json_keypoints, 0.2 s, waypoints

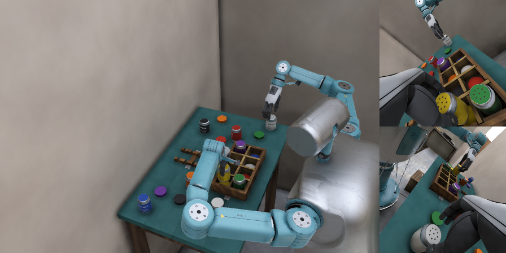R 486 -414 944, 0 0 -100, 11 99 0, 56, tips 15 11 125, 21 82 125, 4 83 125. L 485 43 962, 0 0 -100, -35 94 0, 43, tips 15 -17 124, 21 -76 125, 3 -74 125. Base. Camera -55 914 2004, 49 -61 -62, -82 -57 -8
{"right": {"points": [485.9, -414.4, 1064.0, 481.8, -452.0, 943.9, 490.0, -376.3, 944.1], "thumb": [15.2, 11.2, 124.6], "index": [21.4, 82.1, 125.4], "middle": [3.7, 82.6, 125.3]}, "left": {"points": [485.1, 42.9, 1082.3, 473.6, 72.3, 962.3, 496.0, 13.2, 962.3], "thumb": [15.2, -16.9, 124.3], "index": [21.0, -75.8, 125.4], "middle": [3.5, -74.4, 125.1]}, "base": [0.0, 0.0, 0.000]}

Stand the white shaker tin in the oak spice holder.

{"right": {"points": [486.9, -414.1, 1048.0, 482.7, -451.7, 927.9, 490.9, -375.9, 928.1], "thumb": [15.4, 11.4, 124.6], "index": [21.4, 81.8, 125.4], "middle": [3.7, 82.8, 125.3]}, "left": {"points": [486.1, 42.8, 1064.3, 476.0, 65.6, 944.4, 493.3, 20.0, 944.2], "thumb": [16.3, -30.0, 122.3], "index": [20.5, -67.1, 124.1], "middle": [3.7, -69.9, 124.1]}, "base": [-0.1, 0.0, 0.000]}
